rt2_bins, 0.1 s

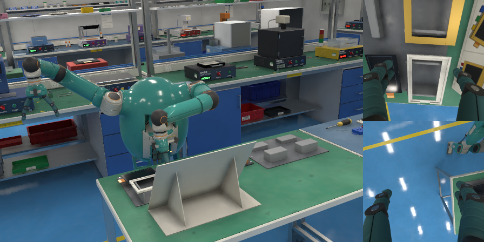R 222 -575 323, 1 0 -100, 0 100 0, 126, tips 0 -75 146, 12 74 147, -12 74 147. L 526 -77 102, -2 0 -100, 99 17 -2, 123, tips 0 70 146, 12 -69 146, -12 -70 146. Base. Camera 1967 -358 824, -91 24 -33, 27 96 -5

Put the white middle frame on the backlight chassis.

0 128 128 128 128 128 128 0 128 128 128 128 128 128 128 128 128 131 120 126 128 128 128 6 128 128 128 128 128 128 128 128 128 128 128 128
